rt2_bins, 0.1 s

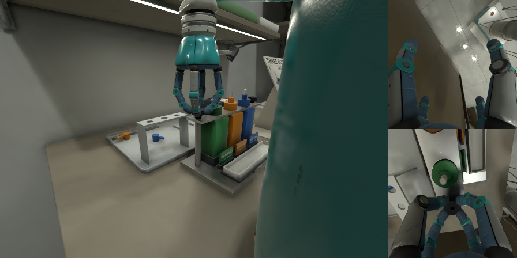R 274 -355 150, -1 0 -100, -33 94 0, 20, tips 0 -17 122, 17 0 123, 0 17 123, -17 0 122. L 359 397 278, 0 0 -100, 0 -100 0, 126, tips 0 73 123, 73 0 123, 0 -73 123, -73 0 123. Base. Head -60 20. Camera 123 -81 223, 47 -81 -35, -86 -51 0

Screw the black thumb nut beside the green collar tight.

0 128 128 128 128 128 86 244 128 128 128 128 128 128 128 128 128 128 128 128 128 128 128 128 128 128 0 128 128 128 128 128 128 128 128 128 128 128 128 128 128 128 128 128
